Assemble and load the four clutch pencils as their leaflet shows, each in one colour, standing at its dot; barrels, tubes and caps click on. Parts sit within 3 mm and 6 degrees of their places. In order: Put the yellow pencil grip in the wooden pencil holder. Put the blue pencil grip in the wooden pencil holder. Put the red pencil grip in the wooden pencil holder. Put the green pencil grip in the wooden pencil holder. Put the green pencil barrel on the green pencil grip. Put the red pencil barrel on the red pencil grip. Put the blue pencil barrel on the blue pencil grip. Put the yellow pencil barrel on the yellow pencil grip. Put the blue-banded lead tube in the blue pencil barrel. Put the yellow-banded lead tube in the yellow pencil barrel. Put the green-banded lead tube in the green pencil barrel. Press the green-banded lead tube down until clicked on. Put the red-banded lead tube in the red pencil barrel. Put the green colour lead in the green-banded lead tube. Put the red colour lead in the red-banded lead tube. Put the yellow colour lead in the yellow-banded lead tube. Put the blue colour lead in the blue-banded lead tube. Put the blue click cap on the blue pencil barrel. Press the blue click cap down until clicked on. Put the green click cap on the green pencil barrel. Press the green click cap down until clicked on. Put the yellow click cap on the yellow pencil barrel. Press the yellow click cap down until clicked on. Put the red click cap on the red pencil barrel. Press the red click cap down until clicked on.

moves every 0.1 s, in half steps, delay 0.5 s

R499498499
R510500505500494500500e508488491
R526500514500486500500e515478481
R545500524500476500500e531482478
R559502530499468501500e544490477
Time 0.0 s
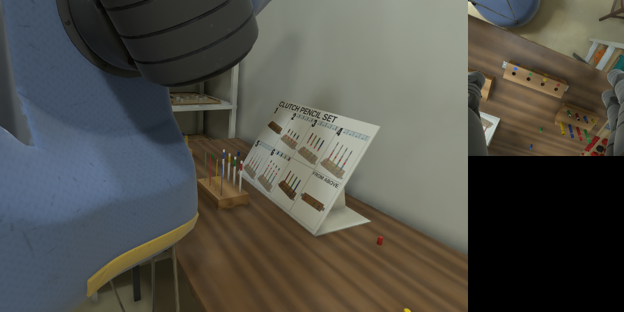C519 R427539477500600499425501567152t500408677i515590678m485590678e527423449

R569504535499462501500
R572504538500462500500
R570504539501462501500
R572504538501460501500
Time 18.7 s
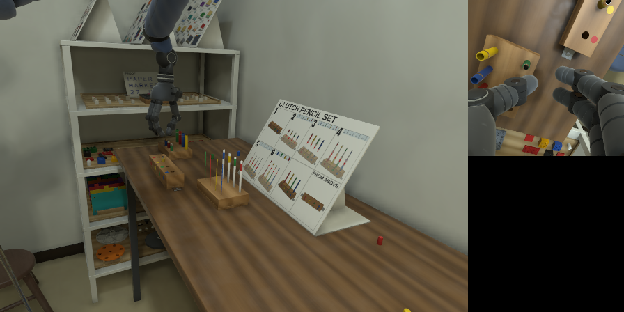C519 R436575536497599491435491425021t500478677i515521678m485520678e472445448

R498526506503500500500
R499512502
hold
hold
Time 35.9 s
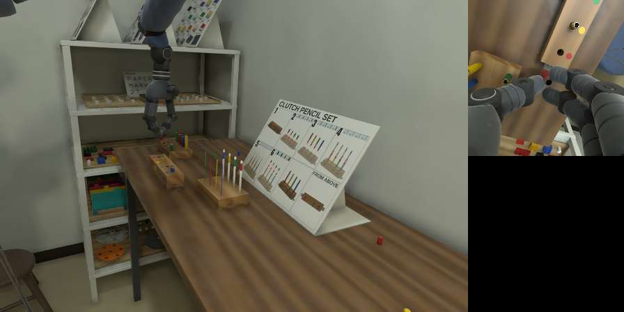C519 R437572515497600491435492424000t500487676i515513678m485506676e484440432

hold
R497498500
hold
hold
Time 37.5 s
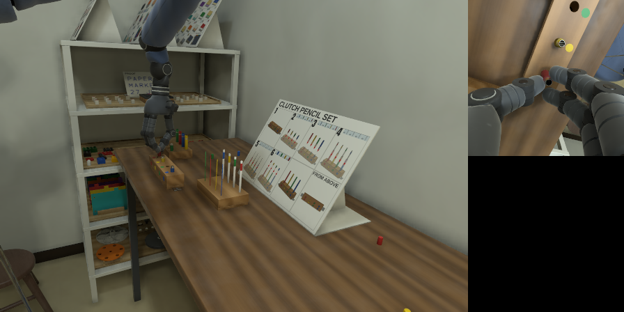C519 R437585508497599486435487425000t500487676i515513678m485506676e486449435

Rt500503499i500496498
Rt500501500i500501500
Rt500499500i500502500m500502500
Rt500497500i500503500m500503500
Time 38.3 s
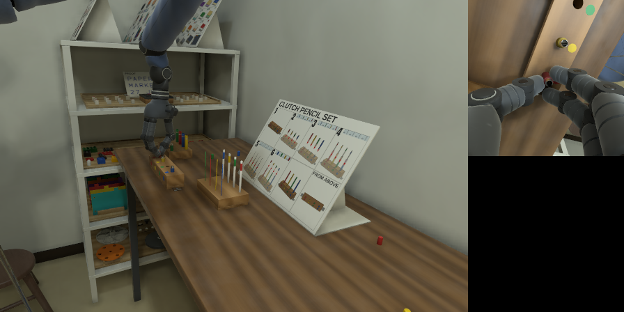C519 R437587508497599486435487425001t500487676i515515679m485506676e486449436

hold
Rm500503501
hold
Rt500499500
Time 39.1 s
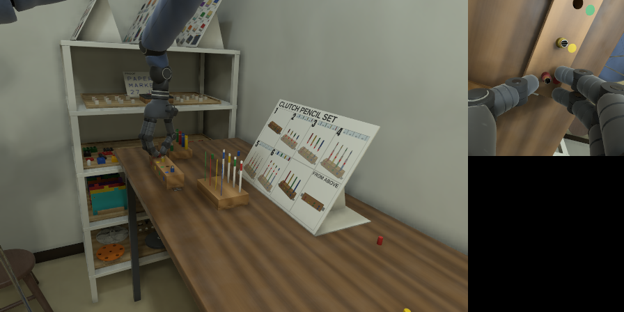C519 R437587508497599486435487425019t500479676i515520678m485520678e486449436

R499460507501500498500
R500458521504500498500
R505462541504500498500
R508470559504500498500
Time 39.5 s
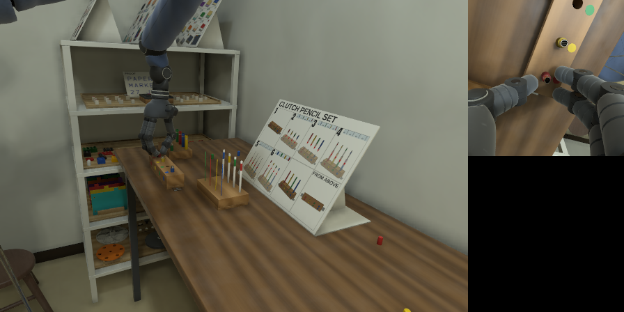C519 R437586509497599486435487425020t500478676i515520678m485520678e486449436

R511478571504500498500
R511480577504500498500
R511486574504500498500e466502537
R510498569507500498500e470508535
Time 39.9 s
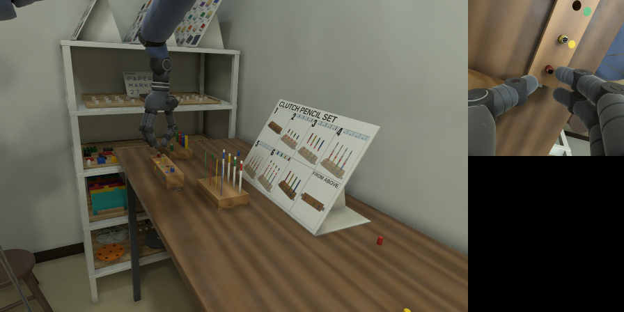C519 R438579513498599488435489425020t500478676i515521678m485521678e484444435

R508512553
R504526532
R501528514
R497518503
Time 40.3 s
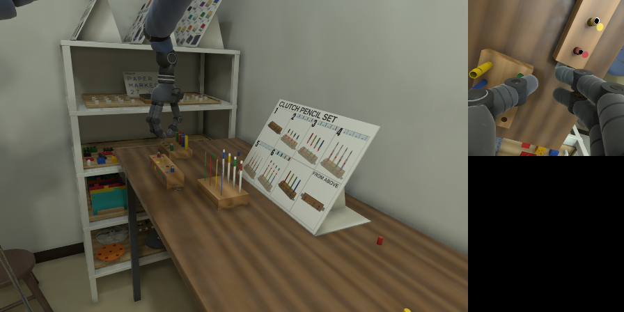C519 R441575528498600490435491424020t500478676i515521678m485521678e478444442

R496506499
hold
R498498499
hold
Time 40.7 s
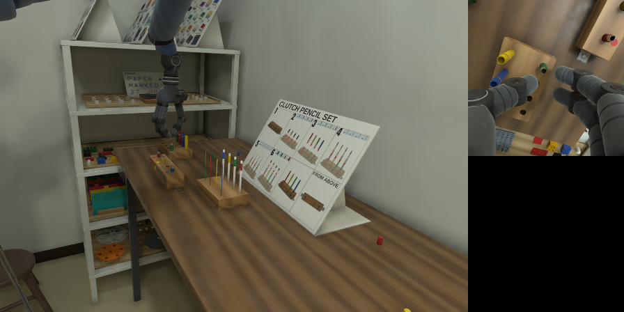C519 R442580536498600492435493424020t500478676i515521678m485521678e475447447

hold
R497510500
R497522500
R497530500
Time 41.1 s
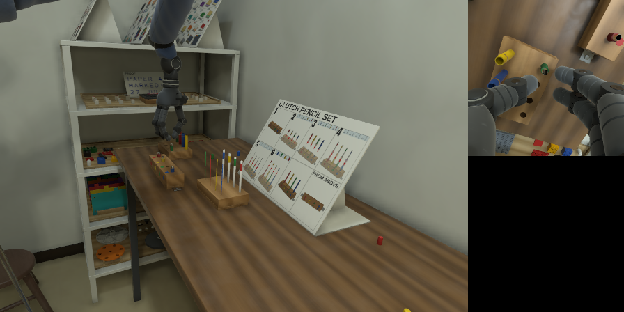C519 R442581536499600493435494424020t500478676i515521678m485521678e475448447

R498530499
R498526499
R498522499
hold
R497502500
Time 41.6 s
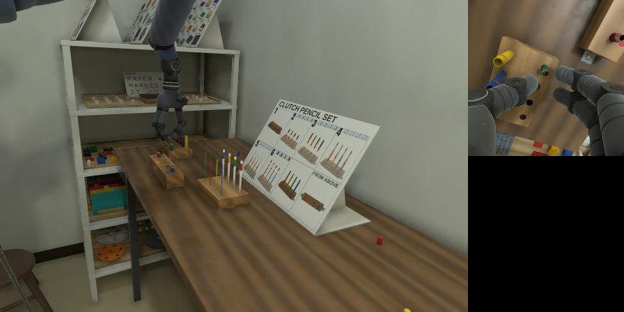C519 R442584536498600493435494424020t500478676i515521678m485521678e475451448

hold
hold
hold
Rt500503500i500495500m500496500
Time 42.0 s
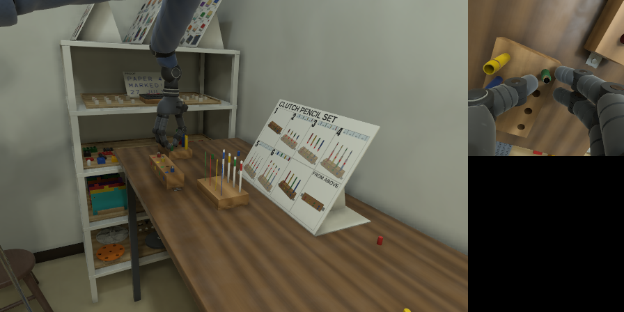C519 R442589536498600493435493424020t500478676i515521678m485521678e476454449

Rt500504500i500494500m500495500
hold
Rt500504500i500494499m500495500
Rt500504500i500494499m500495500
Rt500504500i500495500m500495500
Rt500499500i500501500m500495500
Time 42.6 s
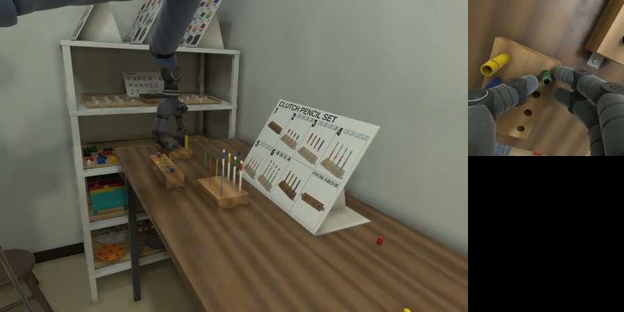C519 R442590536499600493435494424017t500479676i515519678m485519678e476454449

Ri500501500m500495500
Rt500501499i500498499m500500499
Rt500505499i500495499m500499499
Rt500508498i500493498m500497498
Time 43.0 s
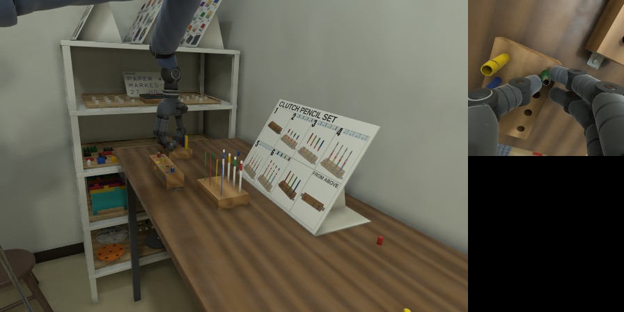C519 R442589536499600493435494424007t500484676i515512678m485513678e476454449

Rt500508497i500493497
Ri500492497
Rt500506498m500498499
R497488500
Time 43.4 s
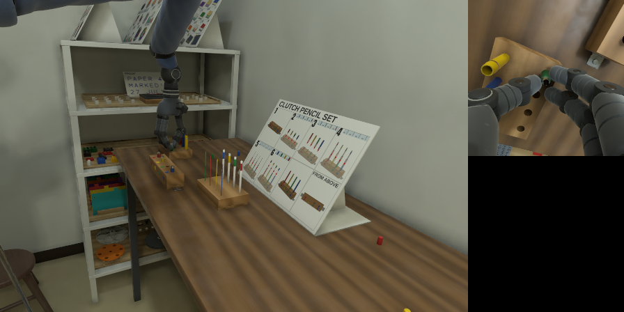C519 R442589536499600493435494424005t500483676i515513678m485509678e476454449

R497476500i500491497
R498462499
R500456497
R501452490
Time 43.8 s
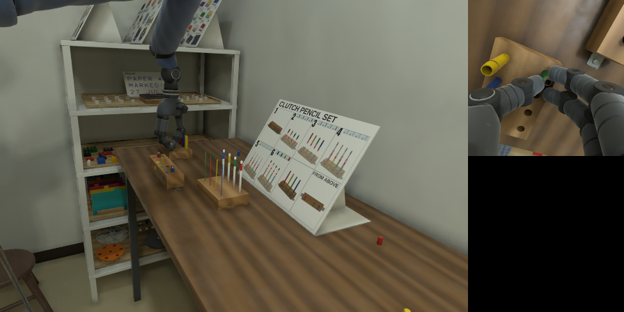C519 R442589536499600493435494424000t500487675i515512678m485506676e476454449

R500454479e504470483
R502464457e517472470
R506476437497500500500e530480458
R510482417496500502500e542480444
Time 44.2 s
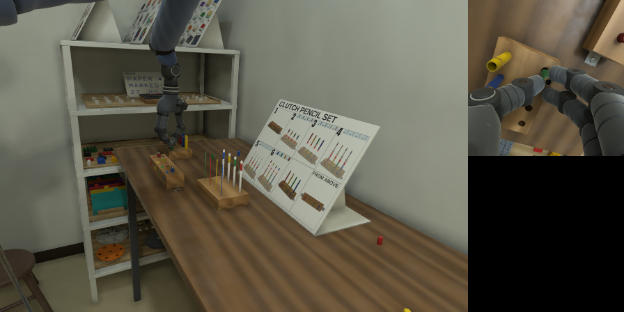C519 R442584536499600493435494424000t500487676i515512679m485506676e476450447

R510482404
R511482397497502503500
R512484395496502502500
R510486401496500502500
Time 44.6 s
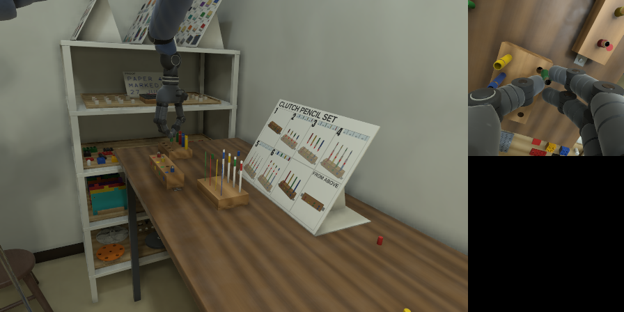C519 R443576530499600493435494424000t500487676i515512679m485506676e480444440

R508492410496500502500e536492439
R506496427496500502500e528492448
R505500441496500502500
R502506457
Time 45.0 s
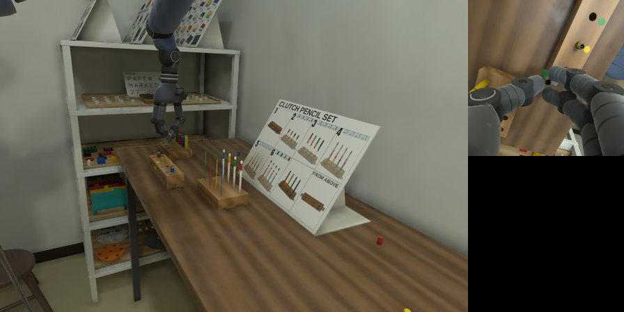C519 R446573510498600492435492425000t500487676i515512679m485506676e490439424

R501514467
R500512482
R500508494
hold
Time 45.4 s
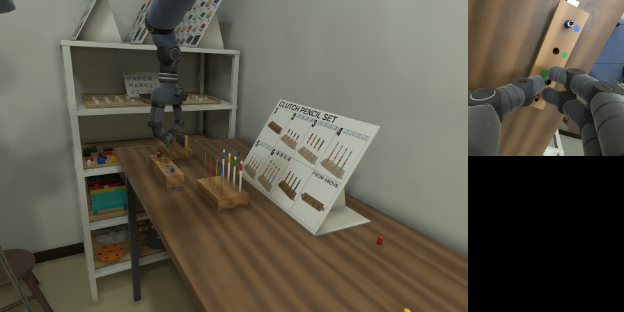C519 R448572492497600491435491425000t500487676i515512679m485506676e497437413

hold
hold
hold
hold
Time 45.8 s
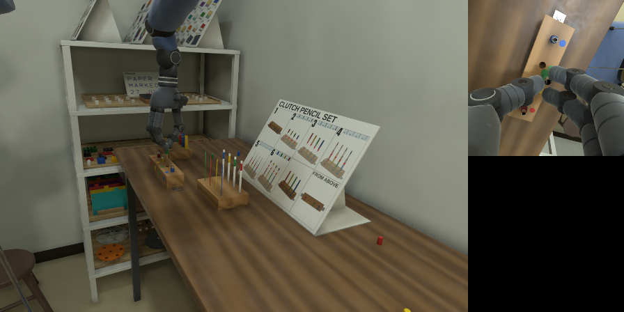C519 R449574486496599490435490425000t500487676i515512679m485506676e499439410

hold
R496498502
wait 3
R498514499498500499500
R498528499
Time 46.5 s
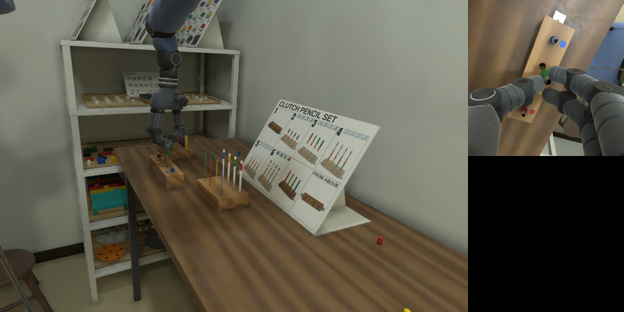C519 R449575487497599489435490425000t500487676i515512679m485506676e499439410

R499534502498500499500
R499530502
R497526500
R497526497e501514508
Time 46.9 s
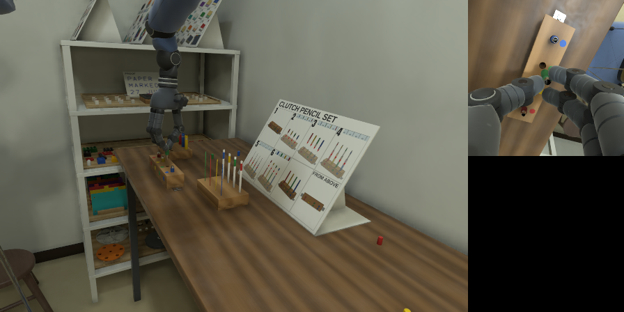C519 R449576487497599489435490425000t500487676i515512679m485506676e499439411

R497524497e501514508
R498520499e502516507
R497512500e503516505
hold
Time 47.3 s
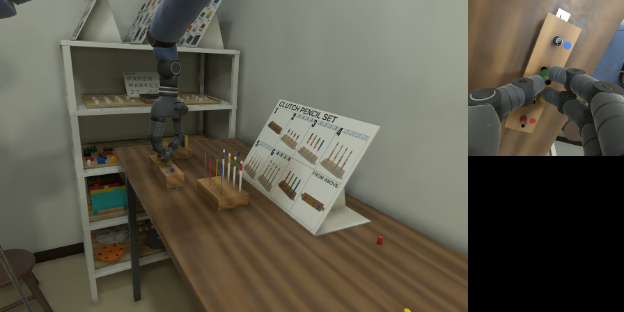C519 R449583487497599488435489425000t500487676i515512679m485506676e499444414

hold
Rt500504498i500490495
Rt500503499i500492497
Rt500501500i500498499
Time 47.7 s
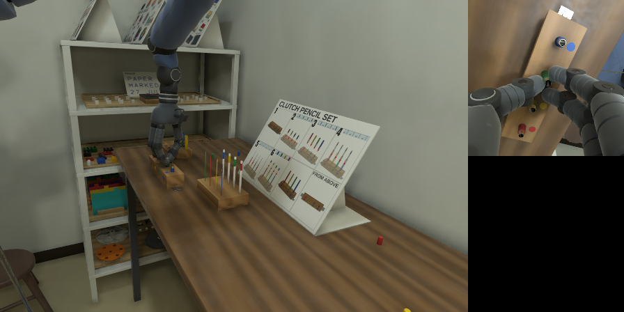C519 R449587487497599488435489425000t500487676i515512679m485506676e499446415

Rt500499500i500501500m500501500
Rt500499500i500503500m500503500
Rt500497499i500503500m500504500
Rt500496500i500504500m500505500
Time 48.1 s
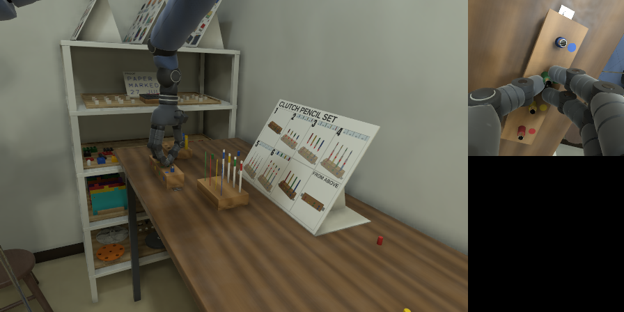C519 R449587487497599488435489425000t500486676i515512678m485506676e499446415

Rt500493500i500507499m500510501
Rt500496501i500505500m500510502
Rt500497500m500508502
Rt500499500i500501500m500505501
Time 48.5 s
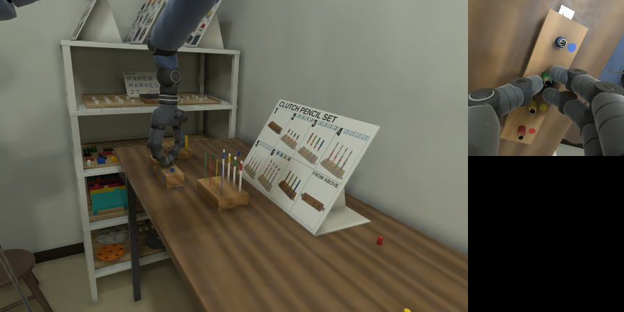C519 R449587487497599488435489425005t500484676i515515679m485508676e499446415

Rm500503501
hold
hold
R497496500
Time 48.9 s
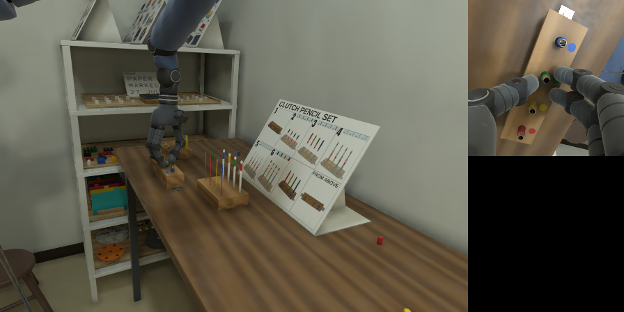C519 R449587487497599488435489425018t500479676i515520678m485518677e499446415

R497492500
R497476500
R496460505
R495456522
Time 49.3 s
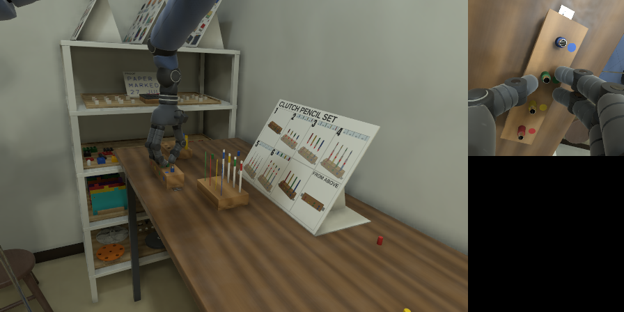C519 R449587487497599488435489425020t500478676i515520678m485520678e499446415

R494464542501500498500
R493472567
R491478586
R489480600e453500568
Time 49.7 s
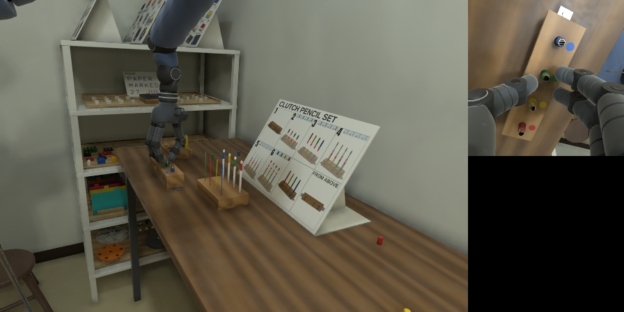C519 R449583487497599489435490425020t500478676i515520678m485520678e499444414

R488480608501498498500e448500571
R489478613504498498500e444502573
R489480613504500498500e444508573
R487484612e441512573
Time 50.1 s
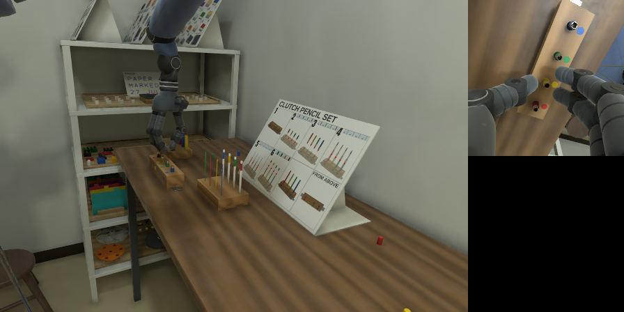C519 R448577500498599489435490425020t500478676i515520678m485520678e494442422

R487486612504500498500e434514575
R489490613
R489492613
R488496605504500498500
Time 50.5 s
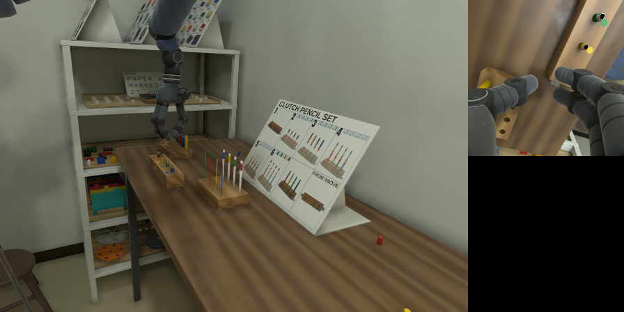C519 R446573523498599490435491424020t500478676i515520678m485520678e482442437

R488496592
R492496572
R494498557504500498500
R497506541
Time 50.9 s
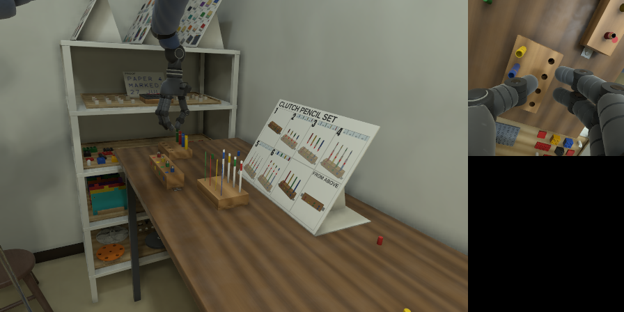C519 R444571546498600491435491424020t500478676i515520678m485520678e467445453

R497512531503500497500
R497512519
R498506506
hold
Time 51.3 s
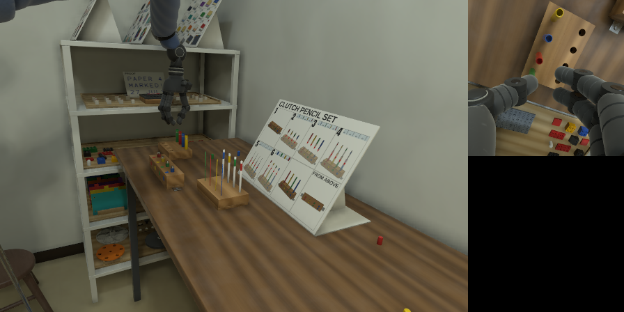C519 R442571563498600492435492424020t500478676i515520678m485520678e454450464

hold
hold
hold
hold
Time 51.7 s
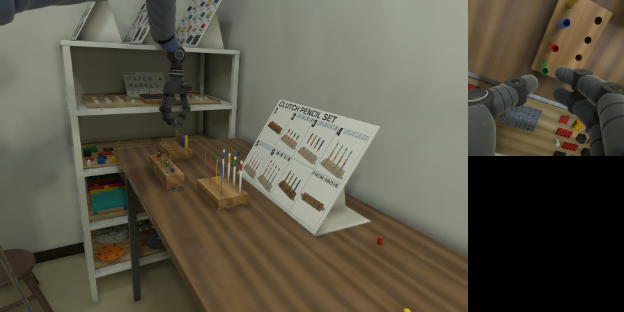C519 R442574568499600492435493424020t500478676i515520678m485520678e450453467

hold
hold
R498498496
hold
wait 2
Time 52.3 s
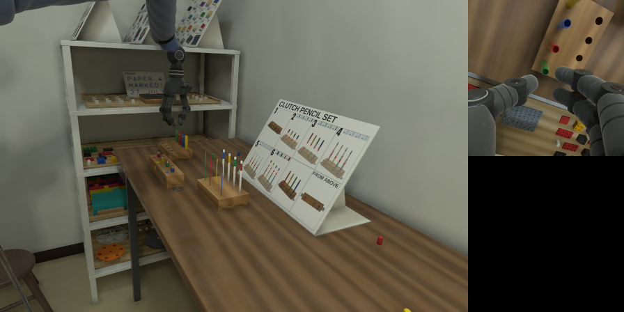C519 R442574568499600493435494424020t500478676i515520678m485520678e450453467

R498510499
R500522500
R500530500
R498530499
R498526499
R498520499
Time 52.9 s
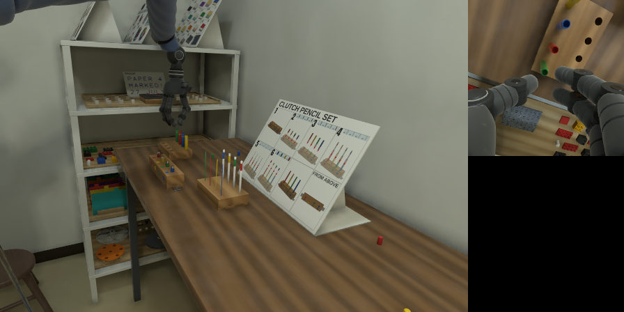C519 R442574567499600493435494424020t500478676i515520678m485520678e451453467

R498510499
hold
hold
Rt500503500i500496500m500496500
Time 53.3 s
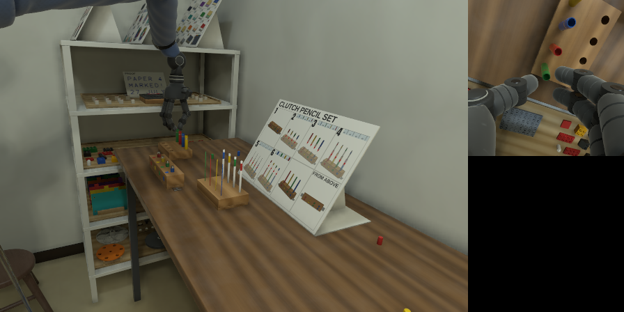C519 R442581567499600493435494424020t500478676i515520678m485520678e451458468

Rt500504500i500495500m500495500
Rt500504500i500495500m500495500
Rt500504500i500495500m500495500
Rt500504500i500495500m500495500
Rt500504500i500495500m500495500
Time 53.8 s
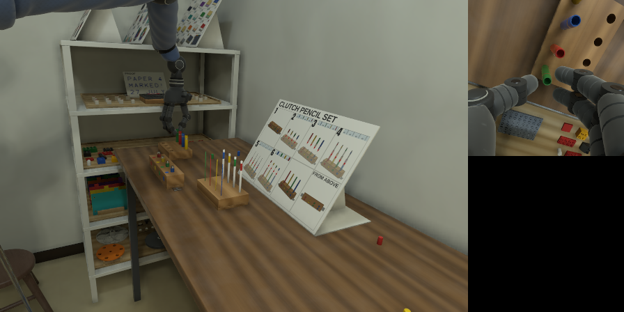C519 R442583567499600493435494424020t500478676i515520678m485520678e451459468

Rt500504500i500495500m500495500
Rt500499500i500500499m500495500
Rt500502499i500497498m500499499
Rt500505498i500495498m500498499
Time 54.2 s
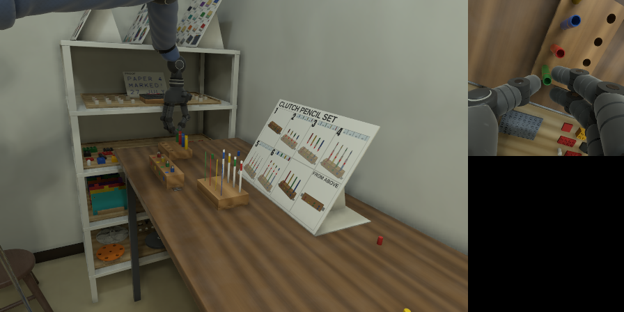C519 R442583568499600493435494424009t500483676i515515678m485514678e451459468

Rt500508497i500493498m500497498
hold
Ri500492497m500497498
Rm500498499
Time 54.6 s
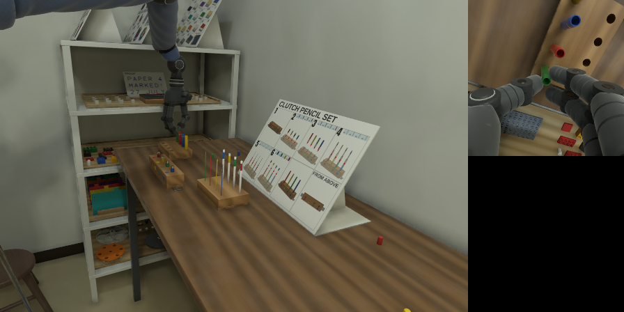C519 R442583567499600493435494424004t500484677i515513679m485509678e451459468

hold
hold
R500488497
R500476497
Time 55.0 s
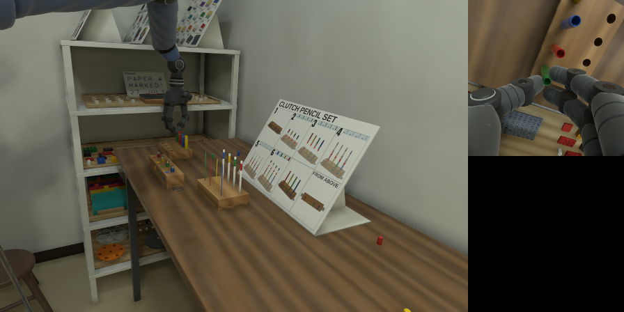C519 R442583567499600493435494424000t500487676i515513678m485506676e451459468

R500460497
R497452497
R498436496
R498426493499500502500
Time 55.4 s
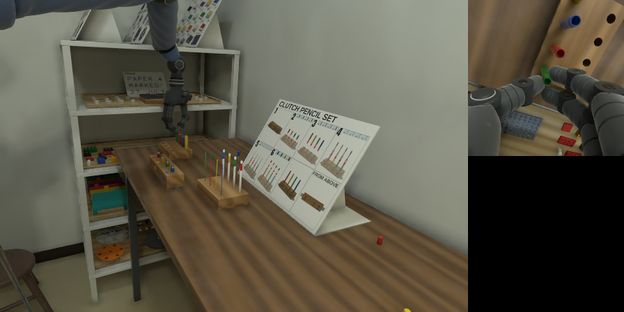C519 R442582567499600493435494424000t500487676i515513678m485505676e451459468

R501420474e506446477
R503428450
R507450420499500502500
R507476401
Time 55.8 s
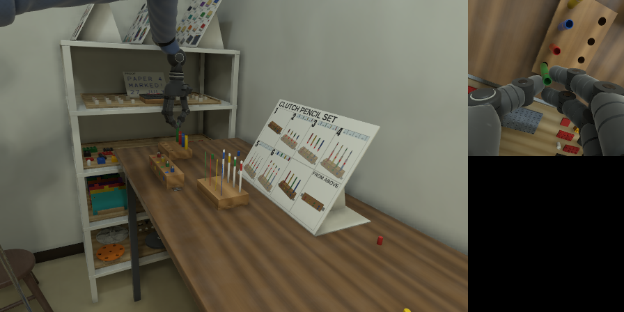C519 R442571567499600493435494424000t500487676i515513678m485505676e451453466

R509492393497500503500
R509496390
R507496389496500502500
R506496387496500502500e560482428
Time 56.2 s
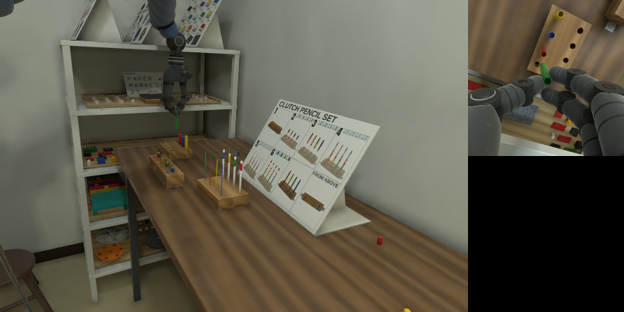C519 R443559558499600493435494424000t500487676i515513678m485505676e458440457

R504496389496500502500e556484427
R504498389e556488424
R506496390496500502500e553492424
R507496391e550494425
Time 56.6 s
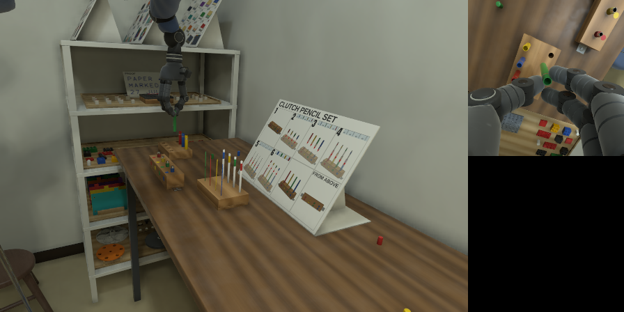C519 R445558535498600493435493424000t500487676i515513678m485505676e474435441

R505498400496500502500e544496432
R504498414496500502500e537498440
R502498432e527498452
R501500446496500502500e521500463
